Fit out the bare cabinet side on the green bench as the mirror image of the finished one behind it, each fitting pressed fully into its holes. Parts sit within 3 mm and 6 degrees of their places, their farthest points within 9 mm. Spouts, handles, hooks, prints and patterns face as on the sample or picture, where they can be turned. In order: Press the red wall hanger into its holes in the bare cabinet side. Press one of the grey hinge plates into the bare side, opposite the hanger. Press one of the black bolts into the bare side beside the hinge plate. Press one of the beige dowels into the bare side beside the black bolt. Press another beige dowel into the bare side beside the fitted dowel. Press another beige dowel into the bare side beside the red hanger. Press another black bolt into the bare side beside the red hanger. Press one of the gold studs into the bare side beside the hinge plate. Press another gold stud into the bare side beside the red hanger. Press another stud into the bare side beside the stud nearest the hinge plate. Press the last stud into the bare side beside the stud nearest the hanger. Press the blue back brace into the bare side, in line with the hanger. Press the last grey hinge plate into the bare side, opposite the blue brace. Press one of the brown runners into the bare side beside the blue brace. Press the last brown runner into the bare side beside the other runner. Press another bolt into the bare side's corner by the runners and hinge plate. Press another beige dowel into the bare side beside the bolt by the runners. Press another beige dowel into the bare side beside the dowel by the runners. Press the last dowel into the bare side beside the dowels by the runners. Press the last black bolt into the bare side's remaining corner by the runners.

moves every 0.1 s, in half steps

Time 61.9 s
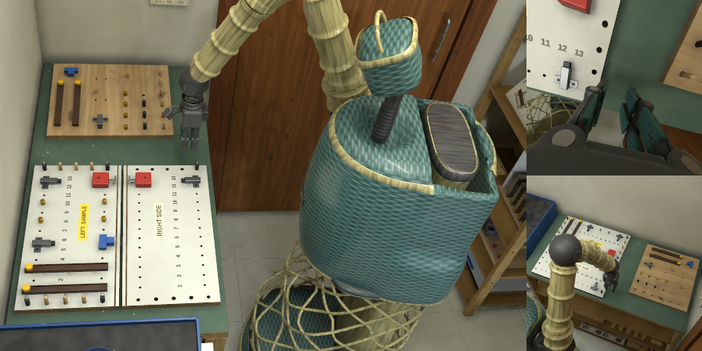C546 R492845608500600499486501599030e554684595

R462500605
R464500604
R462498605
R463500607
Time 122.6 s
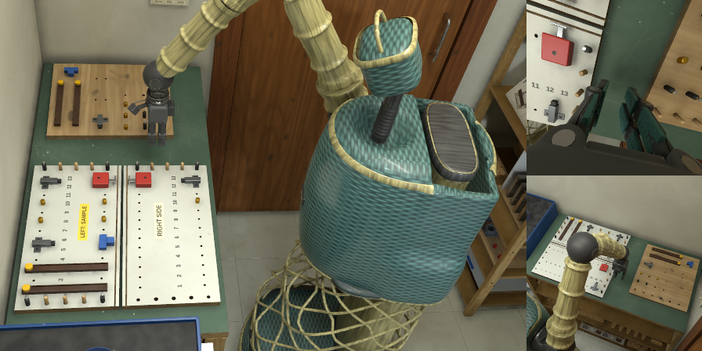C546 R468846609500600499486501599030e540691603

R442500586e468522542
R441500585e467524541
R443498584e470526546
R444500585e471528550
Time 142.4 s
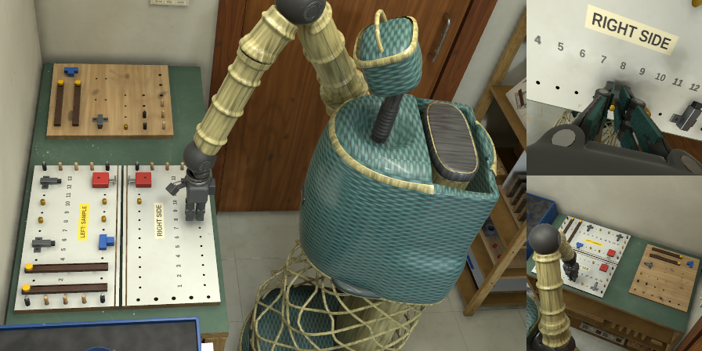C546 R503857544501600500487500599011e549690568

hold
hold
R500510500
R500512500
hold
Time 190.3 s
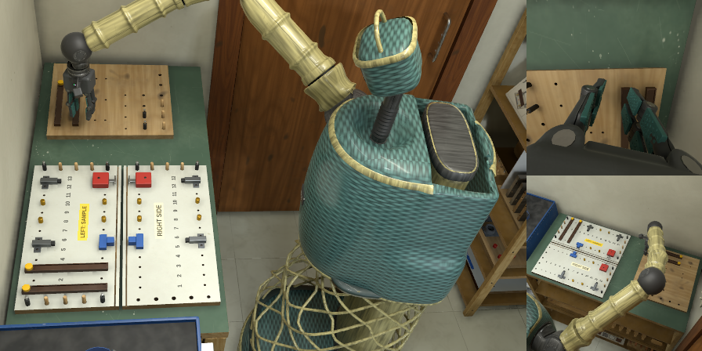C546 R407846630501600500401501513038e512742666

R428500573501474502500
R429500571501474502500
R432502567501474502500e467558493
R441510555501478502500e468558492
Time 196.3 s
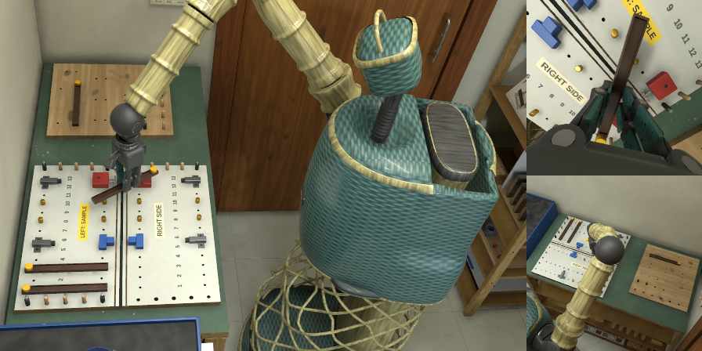C546 R456844555500600501437500578019e521707619

R562498414498526501500e520472425
R564498413498526501500e520476425
R560498415499524498500
R561500412499524498500
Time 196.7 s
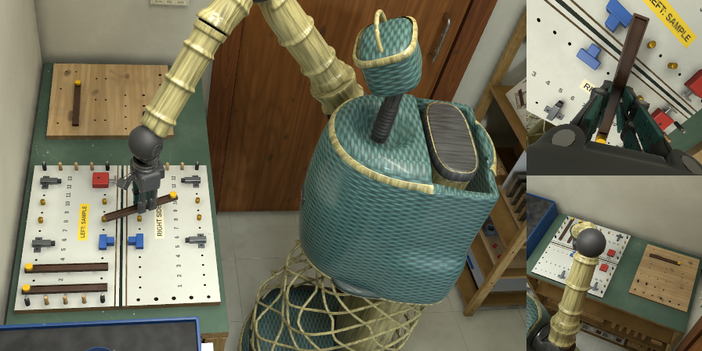C546 R470843536500600500453500588019e526701602

R563500411500526500500
R562500414500526500500
R562498414498526501500
R560500415497526499500
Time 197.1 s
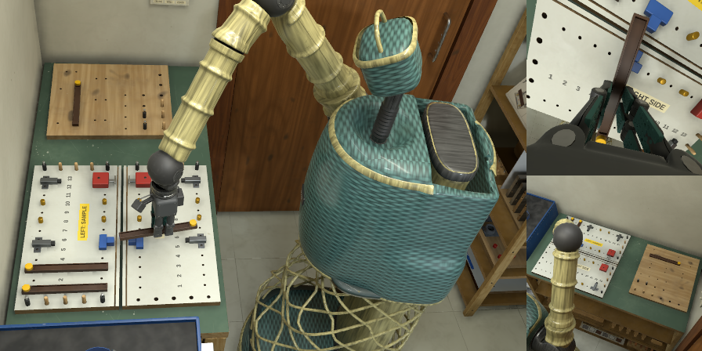C546 R484843517499600501472499596019e534697581

R559508420499524498500e529498427
R554518427499522498500e519506435
R536534449498514501500e494518460
R519544472498508501500e466528489
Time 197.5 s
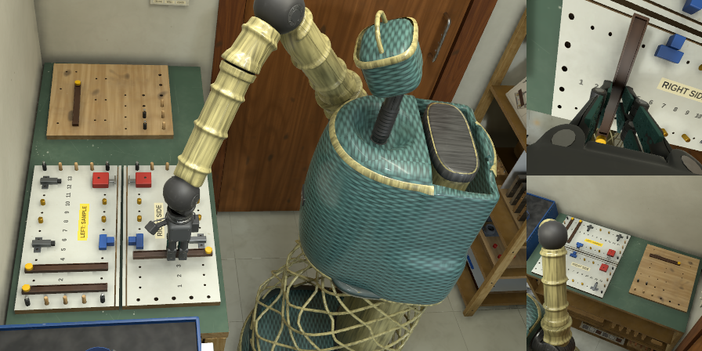C546 R494849503499600501485499599019e538698567

R507538492e461526503
R500526500e472518506
R500512500
hold
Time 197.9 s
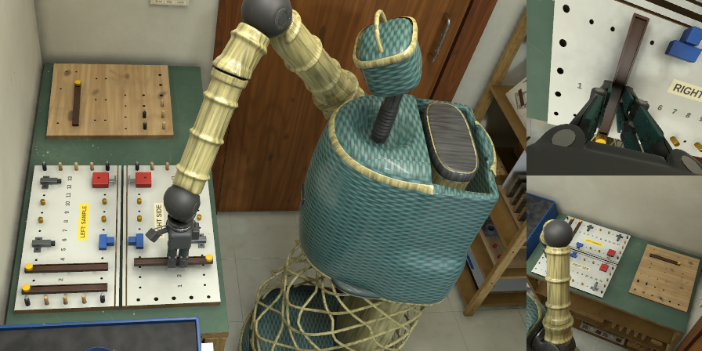C546 R494854503500600500487500599019e532702567

hold
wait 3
R501500502
hold
hold
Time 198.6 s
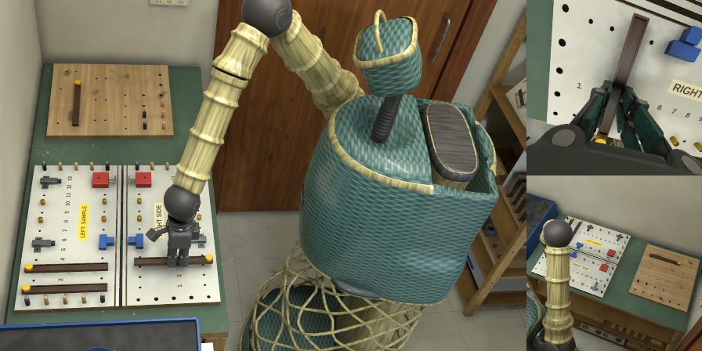C546 R494854503500600500487500599019e532702567

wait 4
R500502500
R500506500
R500508500
R500508500
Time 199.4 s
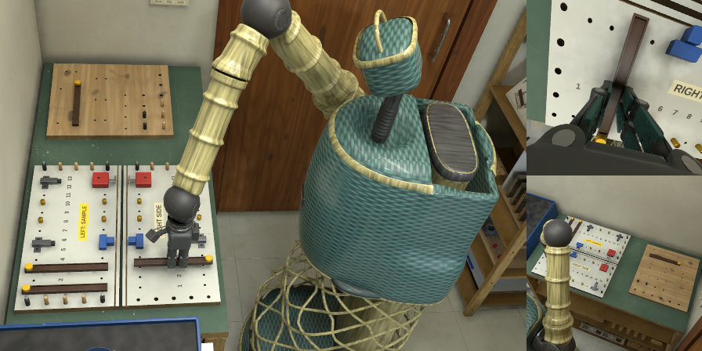C546 R494855503500600500487500599019e532702567

R500510500
R500510500
R500506500
hold
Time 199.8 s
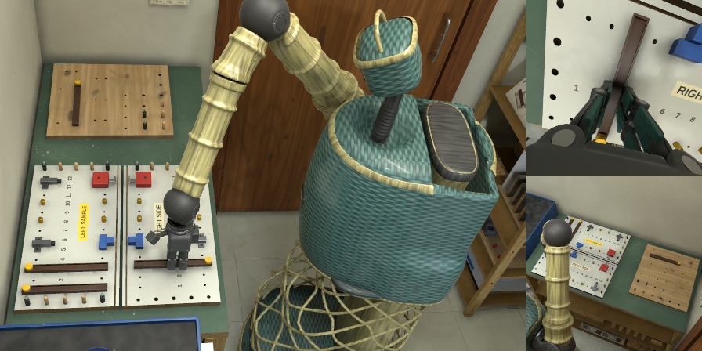C546 R494857503500600500486500599019e531703566

hold
R500502500e490504508
R500506500500500500513e485508510
hold
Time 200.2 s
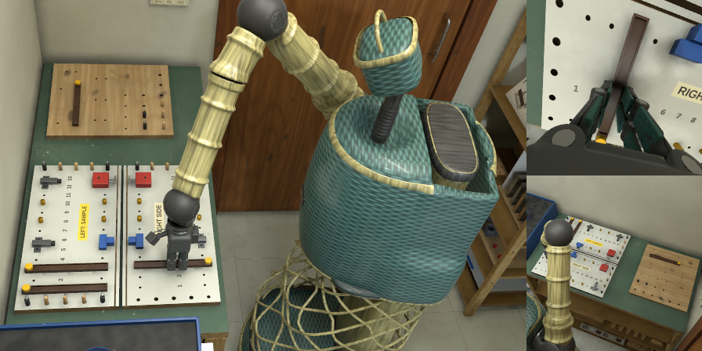C546 R494858503500600500486500599024e529704567

hold
hold
R502498499
R500492500
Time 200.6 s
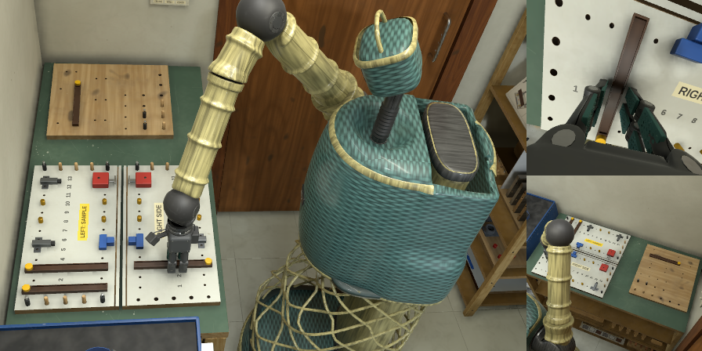C546 R494858503500600500486500599032e529704567

R500486500
R500486500
R500490500
R500494500
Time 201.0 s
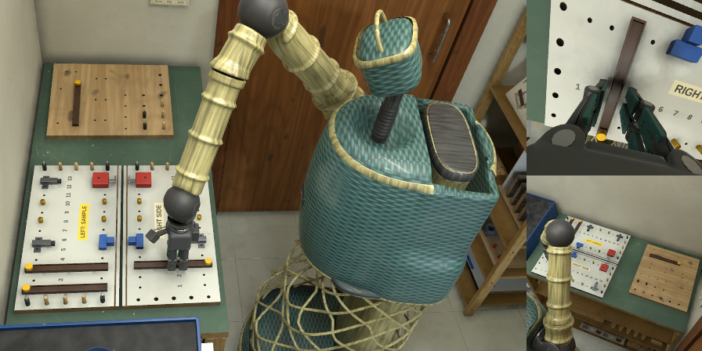C546 R494855503500600500486500599032e530703568

R500496500
hold
R500498500500500500468
R500500500
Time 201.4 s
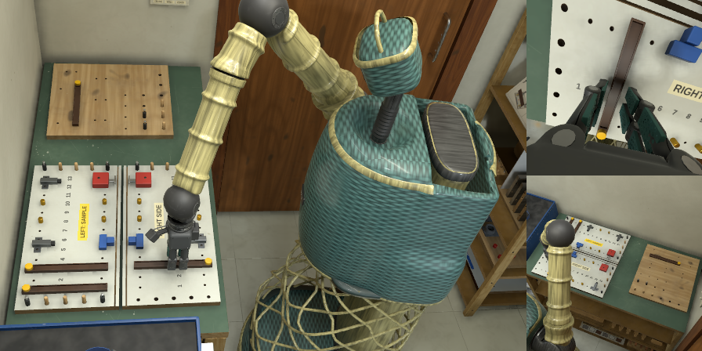C546 R494855503500600500486500599028e531703569

hold
hold
hold
hold
R500504500
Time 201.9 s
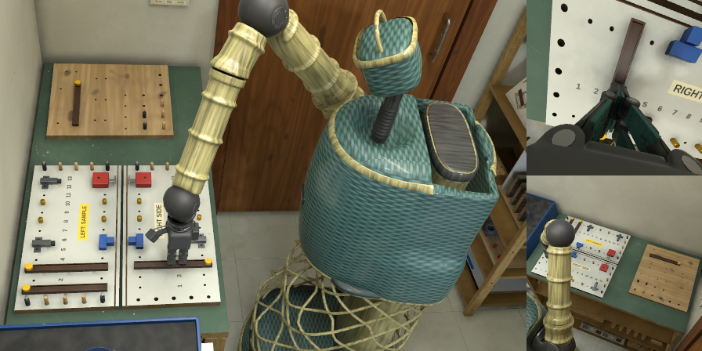C546 R494855503500600500486500599000e530703569

R500514500
R500518500
R502516499
R502516499
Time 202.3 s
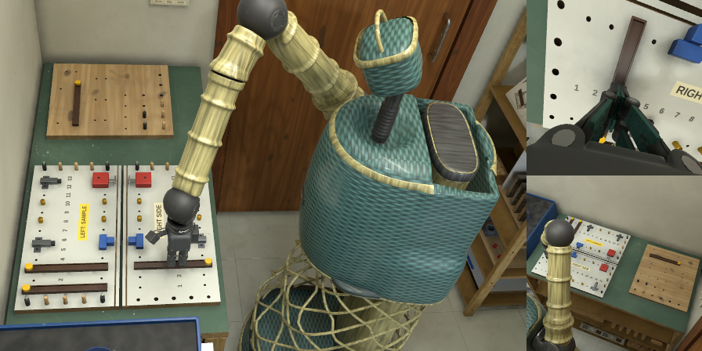C546 R494857503500600500486500599000e530704567

R502522499
R502526499
R500530500
hold
hold
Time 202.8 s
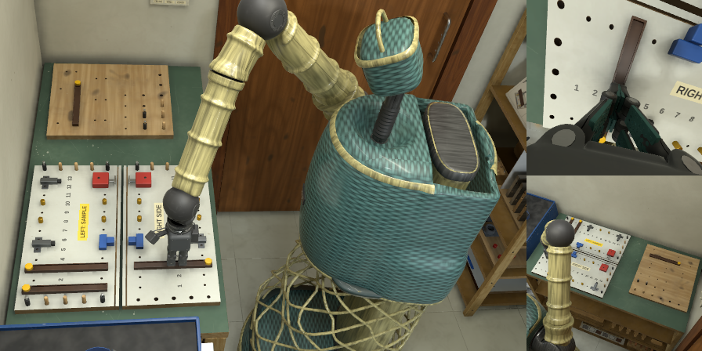C546 R494857503500600500486500599000e529704567

R502514499
R500494500
R498466505500498500500
R494440515500494500500e512474546
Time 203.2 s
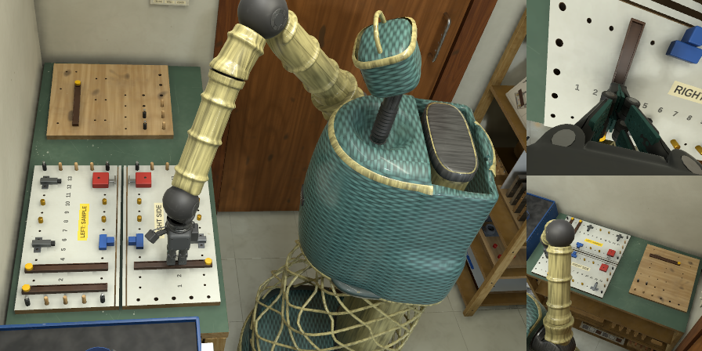C546 R494854503500600500486500599000e531702569

R476446543500486500500e496480573
R455468572500480500538e480494588
R443488588502476499500e470506596
R442496591502474499500
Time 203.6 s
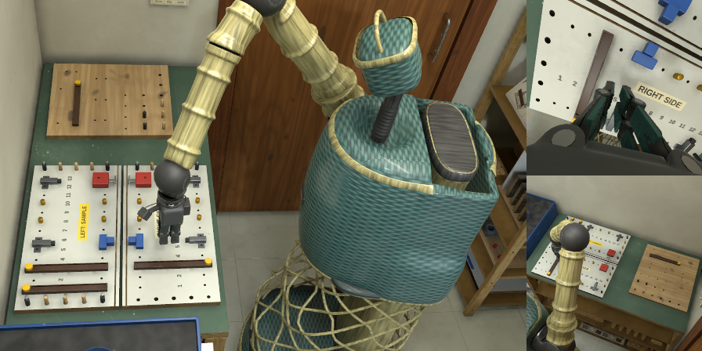C546 R485846517500600500472500596024e528700588

R444498590500472500500
R444498590500472500500
R444500590500474500500
R444502590501474502500e480524588
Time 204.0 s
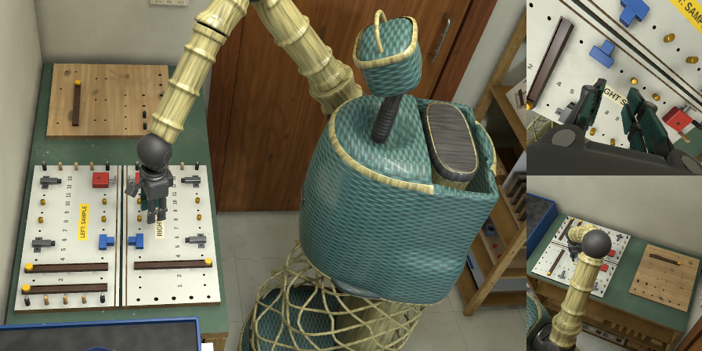C546 R473846537501600499453501588038e522704608

R444500590503474501500
R444500590502474499500
R443498588500474500500
R446498589501474502500e493532583
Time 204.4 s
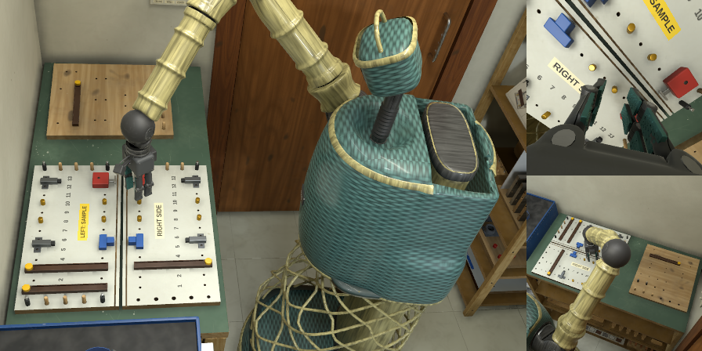C546 R461846556501600499436501577038e519711628

R446500589501472502500
R444500590501472502500
R444500590502474499500
R445498587502474499500e499538569
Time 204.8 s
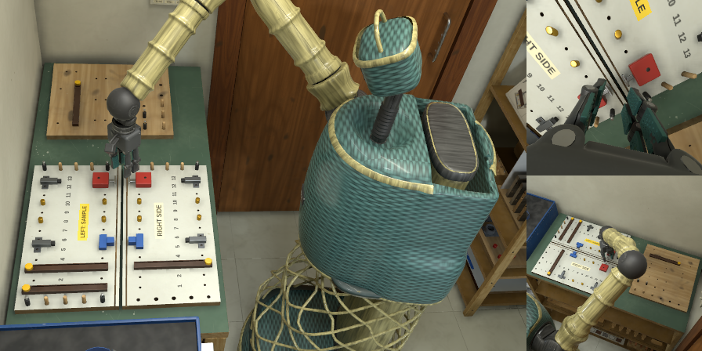C546 R448846576501600500421501562038e518719646

R444500590501474502500e501540568
R444500590501474502500e502538563
R446498589501474502500
R447500586500474500500
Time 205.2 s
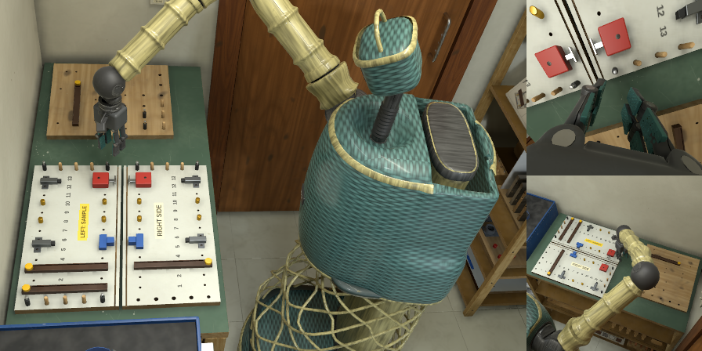C546 R436846596500600500411500545038e518728660

R445500587500474500500
R444500590501474502500e501540543
R444500590501472502500e500542541
R445498587501474502500e496542534
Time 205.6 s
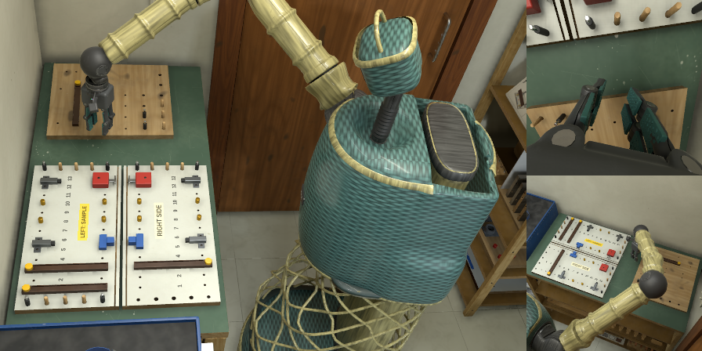C546 R424846616500600499403501525038e518737670

R445498587503474501500e495540528
R445500587502474499500
R445500587500474500500
R447500586501474502500
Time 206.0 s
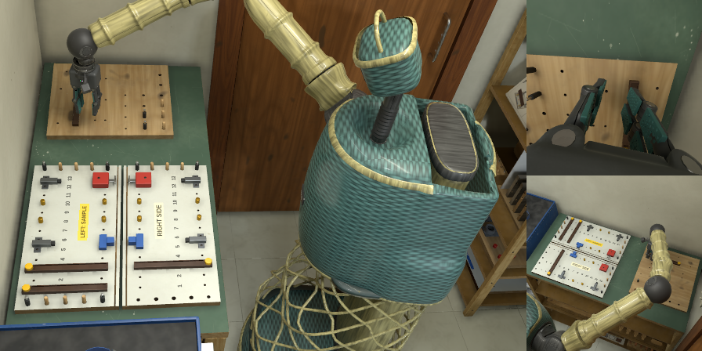C546 R411846636501600500400501506038e516746675

R448500583501474502500
R451504577501476502500e485542510
R461516562501480502500
R473526542501486502500
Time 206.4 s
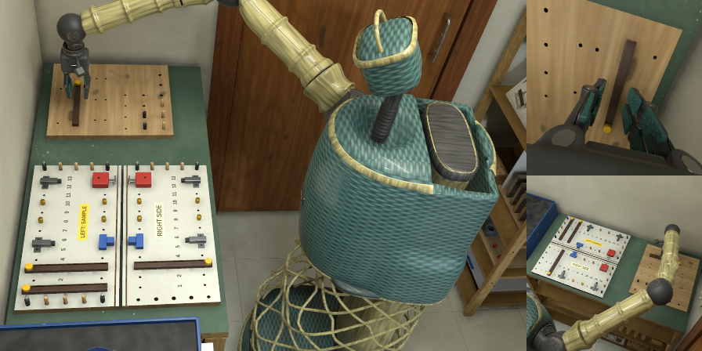C546 R401848653501600500401501488038e513755677

R485526519
R495520503
R501510497
hold
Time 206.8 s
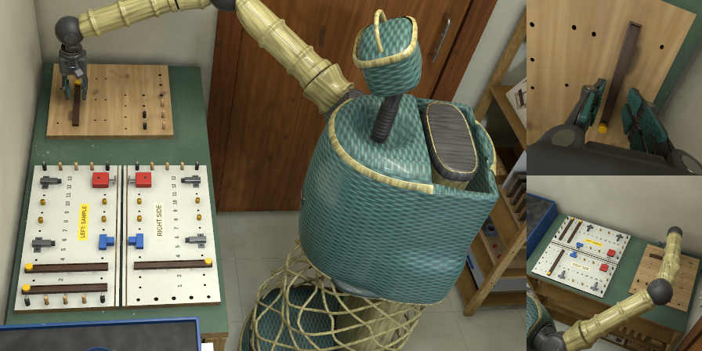C546 R399852655500600500401500485038e511758677

hold
hold
hold
hold
R501498497
hold
R501498497
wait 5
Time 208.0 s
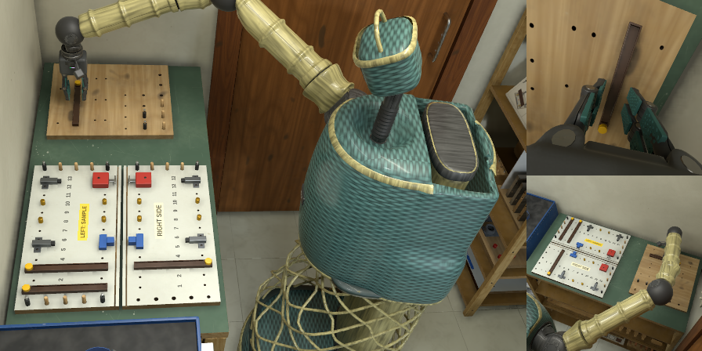C546 R399852655500600500401500485038e512758677

R501512497
R501524497
R499528498
R500524500
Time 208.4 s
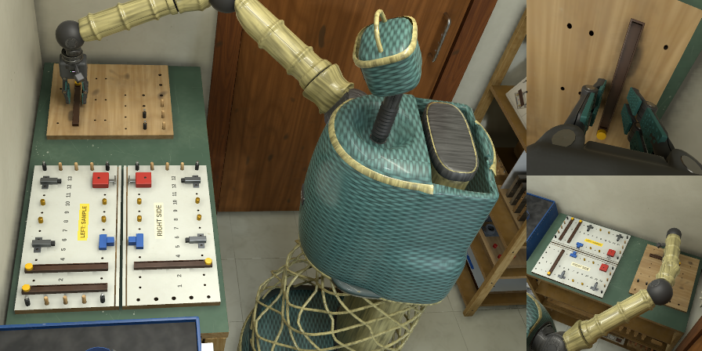C546 R399856655500600500401500485038e511759677

R502516499
R501506497
hold
R499498498500500500462
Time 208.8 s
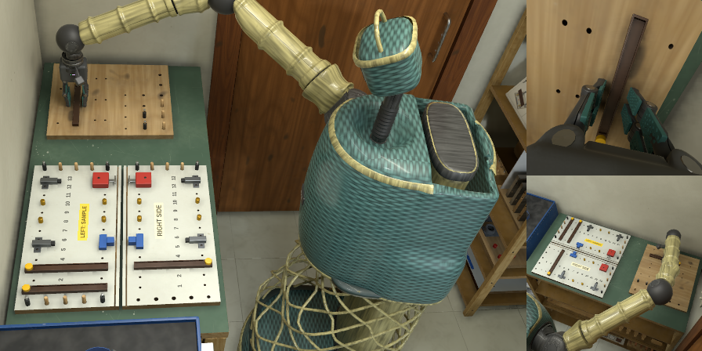C546 R399859655500600500401500485038e510760676

hold
hold
hold
hold
hold
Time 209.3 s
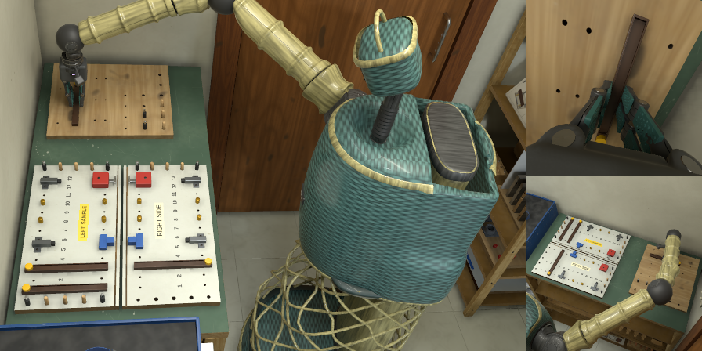C546 R399859655500600500401500485019e510760676

R502486499
R502472499
R501452497e511484503
R504442491500502500500e513478502
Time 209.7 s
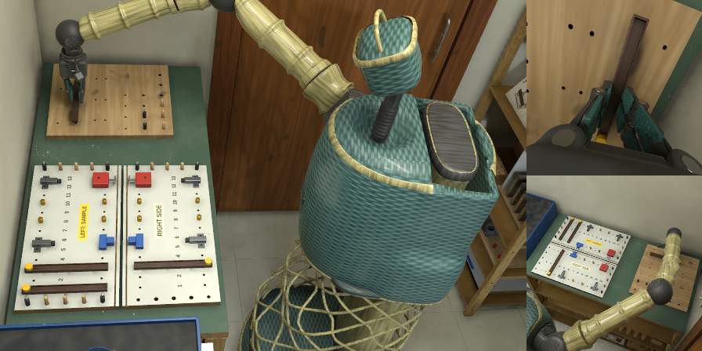C546 R399853655500600500401500485019e511758677

R522444465500510500500e518462499
R538452436500518500500e521452497
R550470416502522499500e519452492
R555488404500524500500
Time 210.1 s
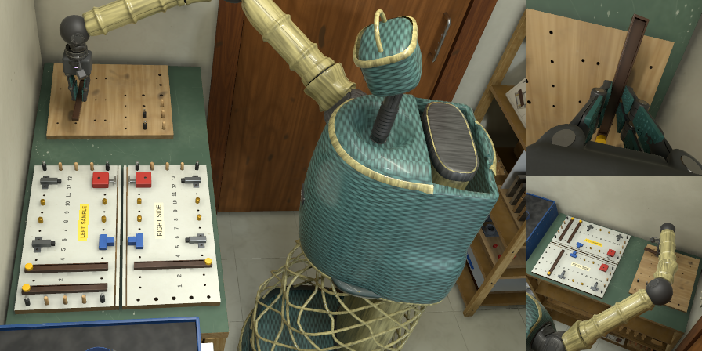C546 R406843643499600501400499497019e516748676

R555500401499526498500
R556500403499526498500
R555498401499526498500e504464475
R555498401499526498500
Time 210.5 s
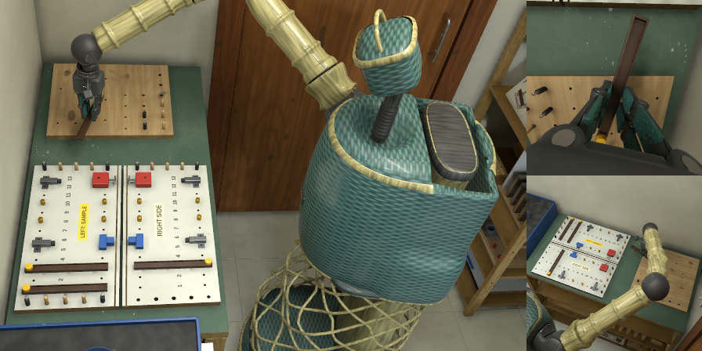C546 R418843622500600501401500516019e518739671

R555500404500526500500
R555500404500526500500
R555498401499526498500e498464458
R555498401499524498500e497468456
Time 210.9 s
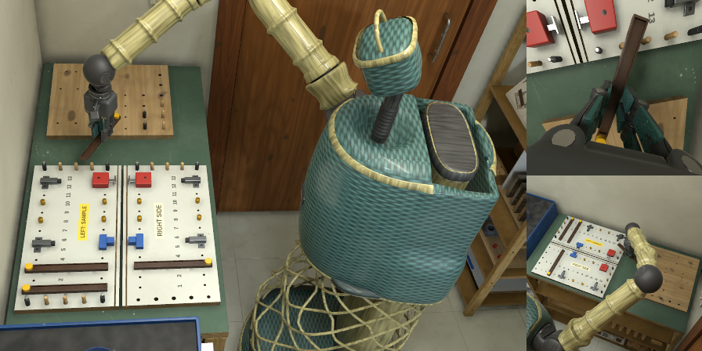C546 R430843601500600501407500536019e518730662

R555500404499524498500e497464449
R555500404498526501500e498462442
R555498401498526501500e498462437
R556498403500526500500e497464431
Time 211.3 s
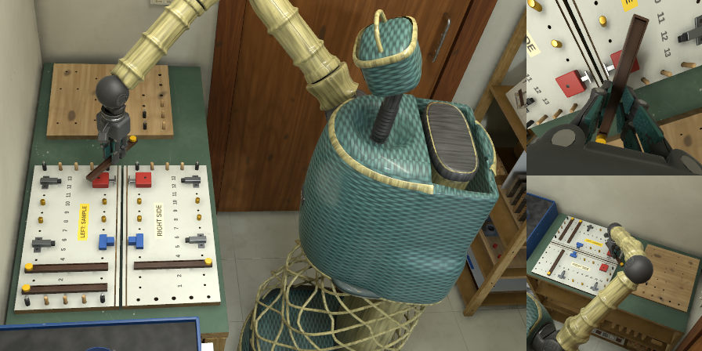C546 R443844580500600500415500553019e517721649

R555498404500526500500
R556500403499526498500
R555500404499524498500
R553498405498524501500e503472423
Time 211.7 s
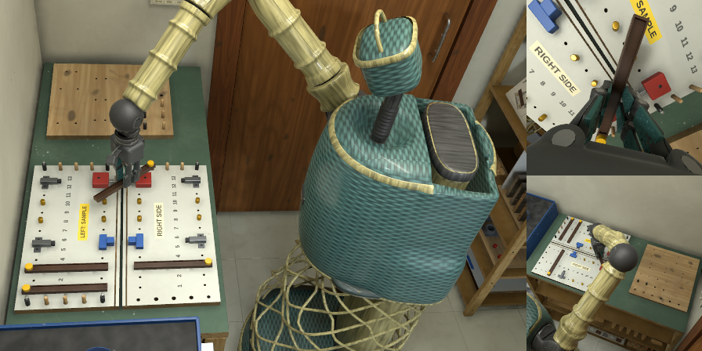C546 R455843559500600501427500569019e518713631

R555500404498526501500e505474422
R556498403499526498500
R556498403499526498500
R556500403500526500500
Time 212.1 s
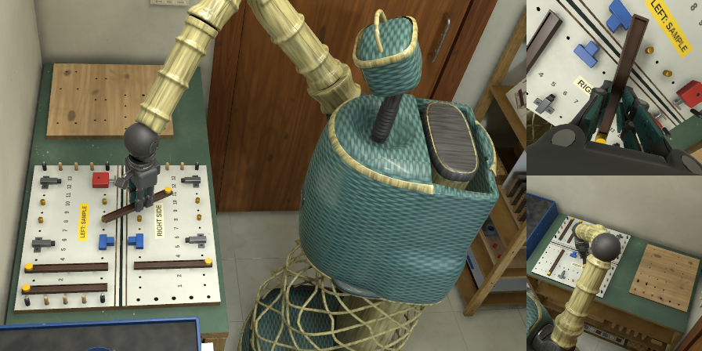C546 R467843538500600501443500582019e520707612

R555500404498524501500e517480411
R555500404498524501500e517486415
R555500404499526498500
R555498404499526498500
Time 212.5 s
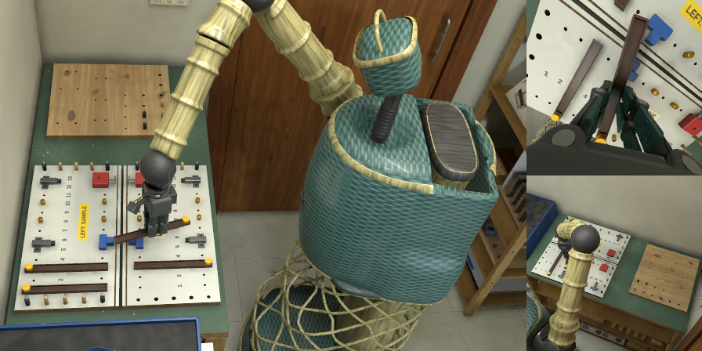C546 R479844517500600501460499592019e524703591

R556498403498526501500
R556500406498524501500
R552506408500524500500e527502417
R548516417499522498500e509514433
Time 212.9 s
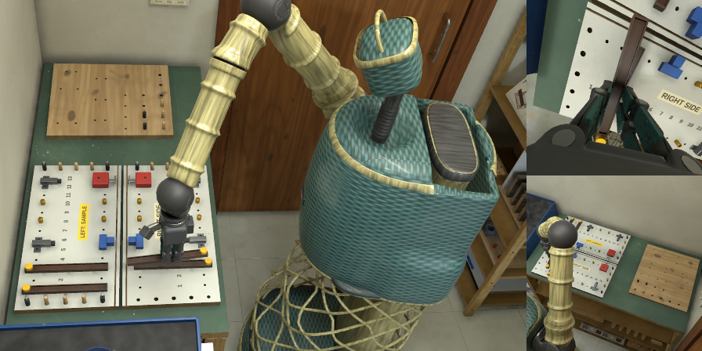C546 R492844496500600501478499598019e532701570

R534532441497516499500e481528465
R518544467498510501500e459538488
R507542487e463532495
R503528496e483518493
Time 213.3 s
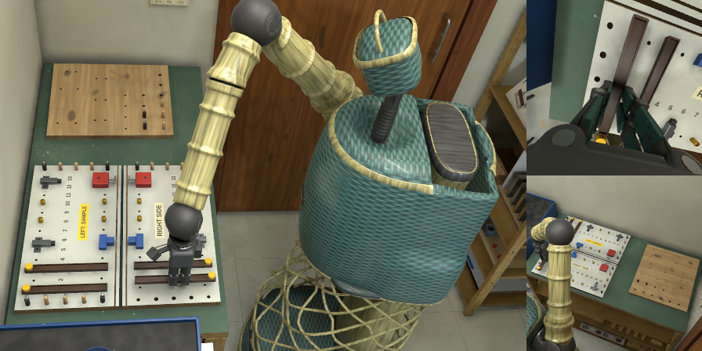C546 R496852487500600500487500599019e526708565

R503512501e495506496
Re499502498
R498500501
hold
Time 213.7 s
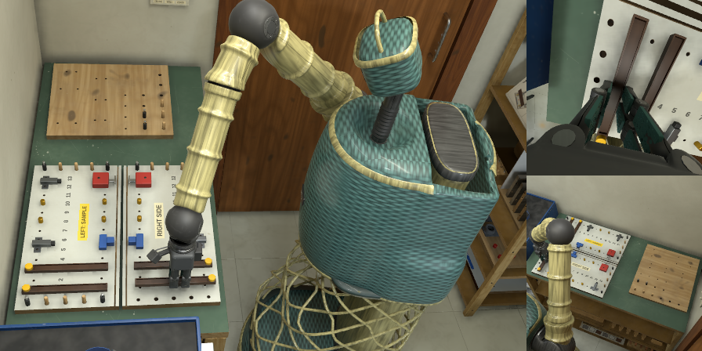C546 R497854487500600500486500599019e526709564

hold
hold
R501498502
R501500502
R501500502
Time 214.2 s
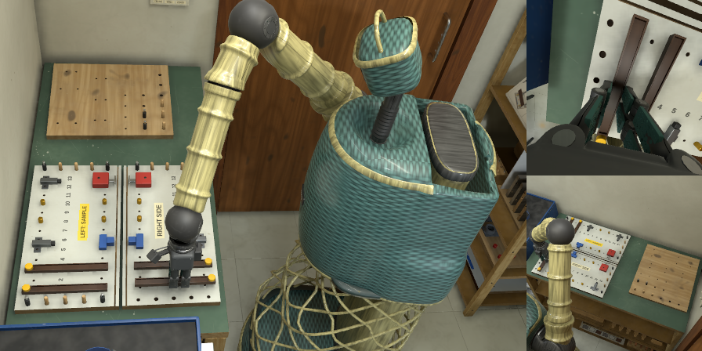C546 R497854487500600500486500599019e526709564

hold
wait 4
R497502499
R496506497
R497510499
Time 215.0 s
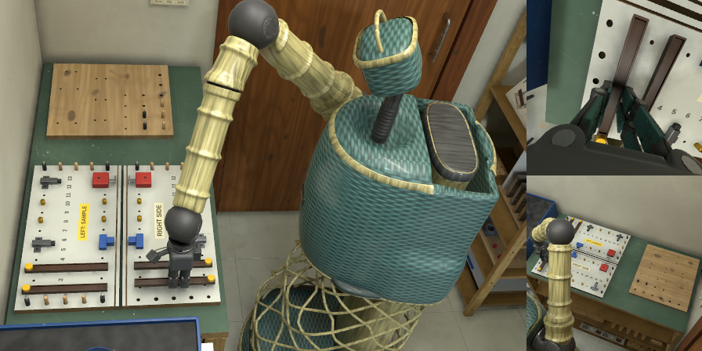C546 R496855487500600500486500599019e525709564

R500510500
R500510500
R500510500e485510506
Re485510510
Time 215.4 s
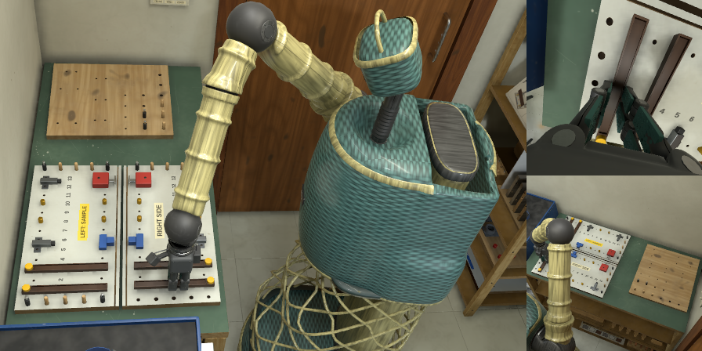C546 R496857487500600500486499599019e524711563

hold
hold
hold
R500504500
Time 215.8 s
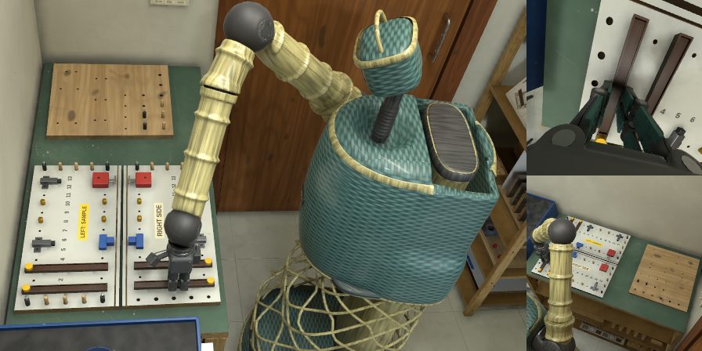C546 R496857487500600500486500599019e523711564

R500506500500500500513
hold
hold
hold
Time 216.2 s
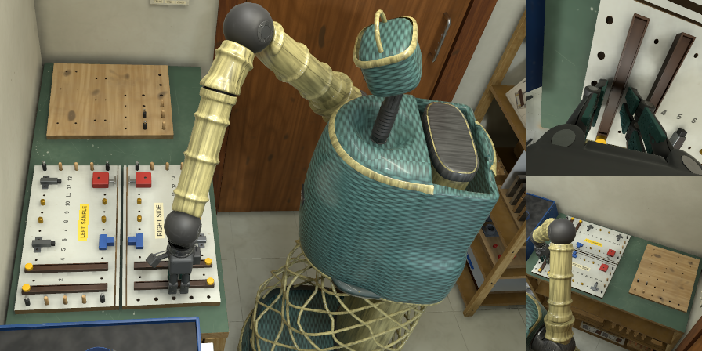C546 R496858487500600500486500599032e523711563

hold
R500492500
R500486500
R500484500
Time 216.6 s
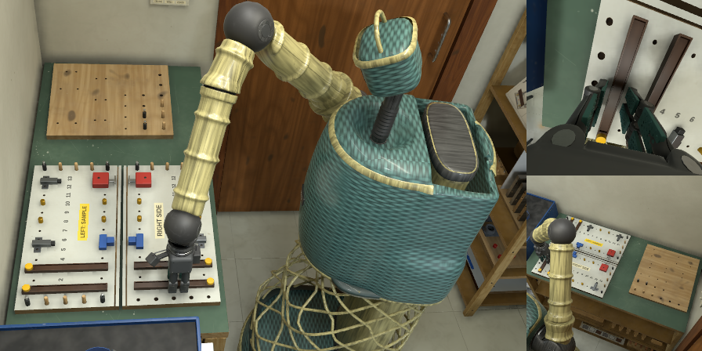C546 R496857487500600500486500599032e523711564

R502488499
R500492500
R500496500
hold
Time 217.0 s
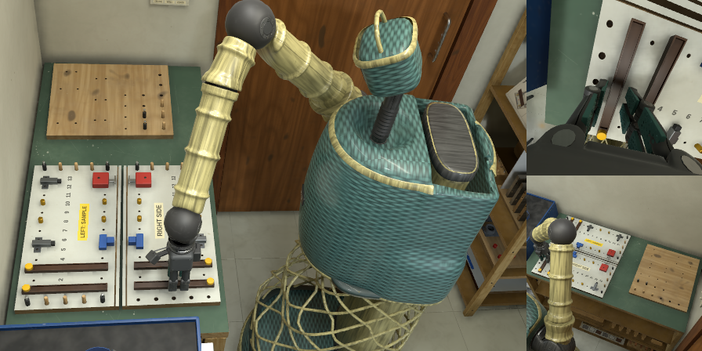C546 R496855487500600500486500599032e524710565

R500500500500500500468
hold
hold
hold
